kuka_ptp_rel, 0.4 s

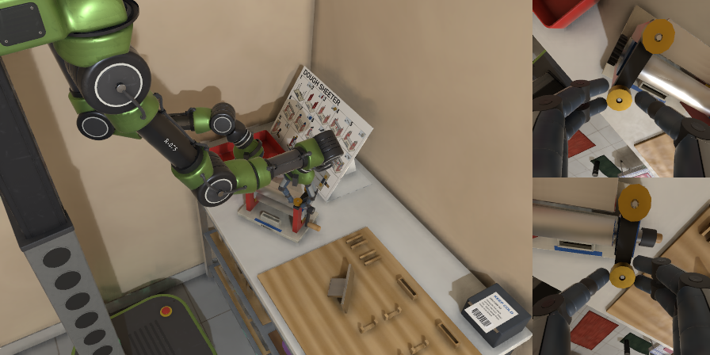R joints 2 20 67 32 -111 55, 544 -181 152, 1 0 -100, 62 -78 0, 25, tips 0 -21 146, 12 21 147, -12 20 147. L joints -30 1 91 9 -54 166, 472 -23 153, 0 0 -100, 75 -67 0, 28, tips 0 23 145, 12 -21 146, -12 -22 146. Torso joints 830. Base. Camera -94 -996 1223, 39 61 -69, 84 -55 0

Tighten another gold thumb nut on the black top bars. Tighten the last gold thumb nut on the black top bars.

R: PTP_REL {A1 1.49, A2 -3.28, A3 4.72, A4 5.83, A5 8.70, A6 16.63}
R: GRIP(3.9)
R: SET_thumb({thumb_x 0.0, thumb_y 8.6, thumb_z -4.2})
R: SET_index({index_x 0.0, index_y -4.9, index_z -1.9})
R: SET_middle({middle_x 0.0, middle_y -5.7, middle_z -2.7})
L: PTP_REL {A1 3.00, A2 1.66, A3 -1.90, A4 15.21, A5 -6.25, A6 -25.40}
L: GRIP(16.7)
L: SET_thumb({thumb_x 0.0, thumb_y -2.9, thumb_z 0.0})
L: SET_index({index_x 0.0, index_y 2.0, index_z 0.0})
L: SET_middle({middle_x 0.0, middle_y 2.5, middle_z 0.0})
